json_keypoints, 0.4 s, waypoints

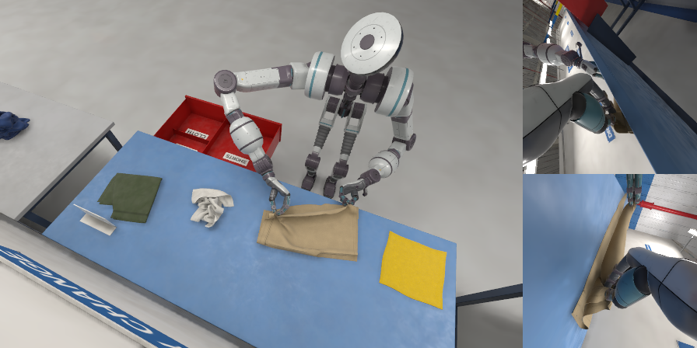R 772 -181 857, 93 12 -35, -12 99 2, 0, tips 21 52 151, 30 71 154, 6 67 153. L 594 150 845, 95 12 30, -13 99 0, 0, tips 24 -54 151, 31 -71 156, 6 -63 151. Base. Camera 1278 -48 2011, -50 -21 -84, -36 93 -2
{"right": {"points": [660.2, -195.1, 899.3, 772.7, -190.9, 856.7, 770.3, -171.0, 857.0], "thumb": [21.4, 52.4, 151.1], "index": [30.2, 70.7, 154.5], "middle": [6.1, 67.5, 153.3]}, "left": {"points": [480.4, 135.6, 808.4, 592.6, 160.2, 844.7, 595.2, 140.3, 844.6], "thumb": [23.5, -54.0, 150.9], "index": [30.7, -70.9, 155.6], "middle": [6.1, -62.9, 150.9]}, "base": [0.0, 0.0, 0.000]}

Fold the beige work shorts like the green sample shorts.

{"right": {"points": [653.8, -197.1, 898.7, 767.1, -199.3, 856.0, 763.2, -166.4, 856.6], "thumb": [21.3, 39.6, 153.5], "index": [30.0, 74.2, 154.8], "middle": [6.2, 74.9, 154.8]}, "left": {"points": [474.0, 136.2, 807.1, 585.2, 167.1, 843.3, 589.5, 136.5, 843.2], "thumb": [21.3, -41.5, 153.2], "index": [29.5, -73.0, 153.9], "middle": [6.1, -75.1, 154.9]}, "base": [0.1, 0.0, 0.000]}
